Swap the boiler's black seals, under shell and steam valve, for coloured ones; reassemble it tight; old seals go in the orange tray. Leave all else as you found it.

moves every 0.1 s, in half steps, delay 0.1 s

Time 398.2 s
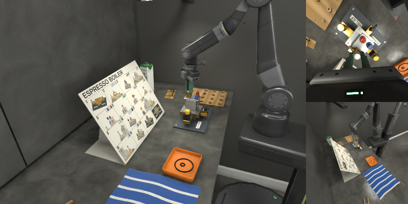C528 R542628514500600500528500404023e596507472

R500502498500570500508
hold
hold
hold
R502500500
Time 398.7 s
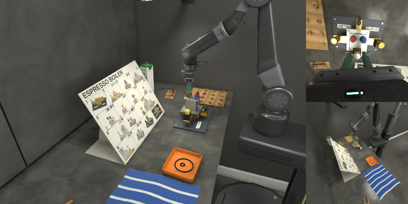C528 R542628514500600500477500403031e596508472

R502498500500492500500
R502498500500452500500
R502498500500410500500
R502498500500388500500
R502498500500384500500
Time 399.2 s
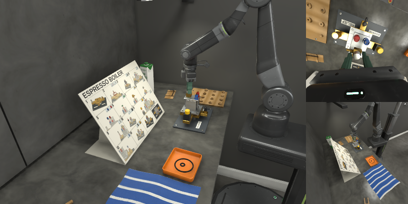C528 R542628514500600500510500401031e596507472

R502498500500384500500
R502500500500384500500
R502500500500384500500
R502500500500384500500
R500498500500384500500
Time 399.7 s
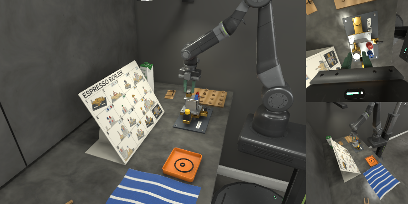C528 R542628514500600500592500461031e596507472

R500498500500384500500
R502500500500384500500
R502500500500384500500
R502498500500384500500
R501498498500384500500
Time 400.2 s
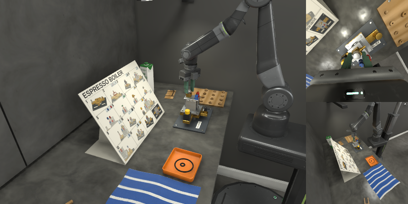C528 R542628514500600500571500570031e597507472

R501500498500384500500
R502500500500382500500
R500498500502382500500
R502498500502384500500
R502500500500384500500
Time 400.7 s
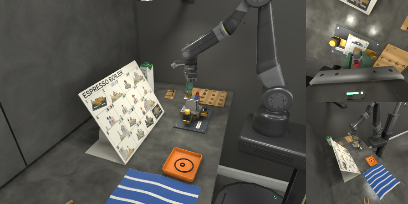C528 R542628514500600500483500598031e597507472

R502500500500384500500
R500500500500384500500
R502498500500392500469
R502498500500432500500
R502498500500474500500
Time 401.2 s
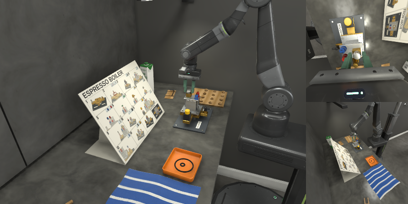C528 R542628514500600500406500534031e596507472

hold
hold
hold
R501500498500548500500
R501500498500596500500
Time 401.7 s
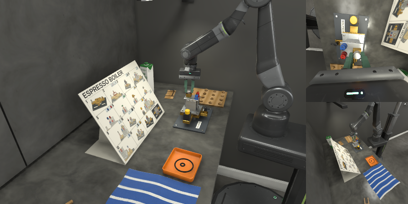C528 R541628514500600500404500527023e596507472

R501500498500616500500
R501500498500616500500
R502500500500616500500
R502500500500616500500
R502500500500616500500
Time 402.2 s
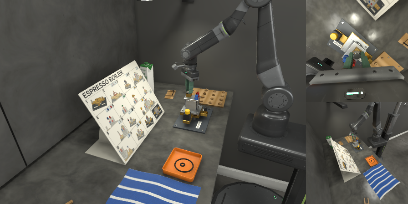C528 R542628514500600500475500597023e596507472

R502500500500616500500
R502500500500616500500
R502500500500616500500
R502500500500616500500
R502500500500618500500
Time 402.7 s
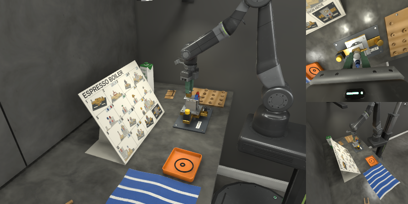C528 R542628514500600500573500568023e596507472

R502500500500618500500
R502500500500616500500
R502500500500616500500
R502500500500616500500
R502500500500616500500
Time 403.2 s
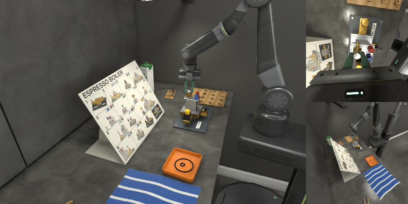C528 R541628514500600500595500468023e596507472

R502500500500616500500
R504500499500616502500
R504500499500616502500
R504500499500618500500
R504500499500610500510
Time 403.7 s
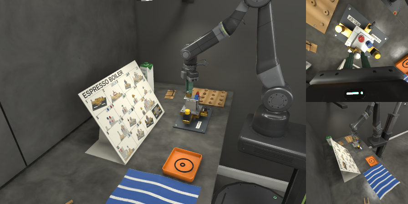C528 R541628514500600500518500402023e596507472

R504500499500568500508
R504500499500526500500
hold
hold
hold
R500500500500492500500
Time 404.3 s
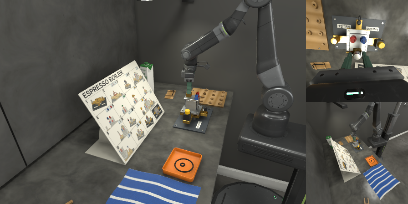C528 R542628514500600500476500403031e596507472

R500498500500450500500
R502498500500406500500
R501498498500386500500
R501498498500382500500
R502498500500382500500
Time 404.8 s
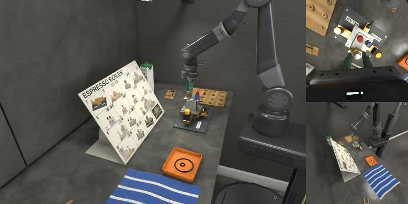C528 R542628514500600500532500405031e596507472

R502500500500382500500
R502500500500382500500
R500500500500382500500
R502498500500382500500
R502498500500380500500
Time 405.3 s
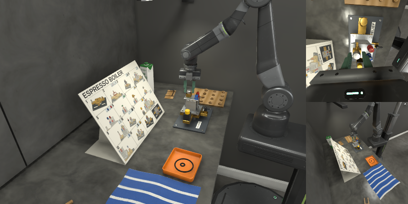C528 R542628514500600500599500484031e596507472

R502500500500380500500
R500500500500382500500
R502500500500382500500
R502498500500382500500
R502498500502382500500
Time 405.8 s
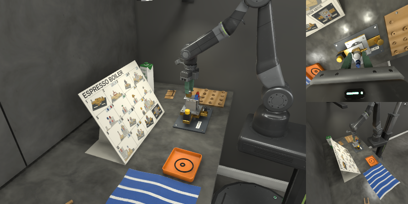C528 R542628514500600500559500580031e596508472

R502498500502382500500
R501500498500382500500
R502500500500390500469
R500500500500430500500
R502498500500474500500
